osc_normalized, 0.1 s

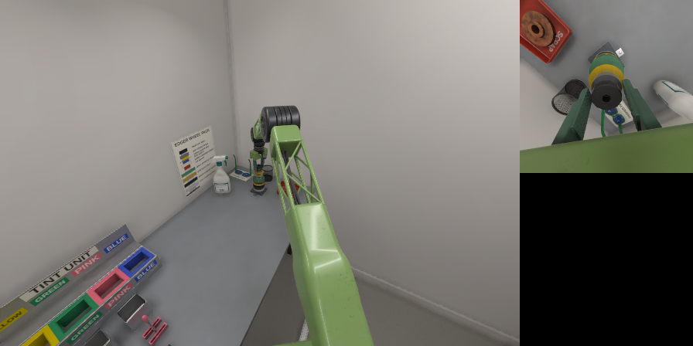R 1077 61 193, 1 0 -100, -54 84 0, 52. Head -7 33. Camera 28 184 851, 83 -10 -55, -12 -99 0

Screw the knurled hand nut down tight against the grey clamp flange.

[0.000, 0.001, 0.000, 0.000, 0.000, 0.252, 0.01, 0.000, 0.000]
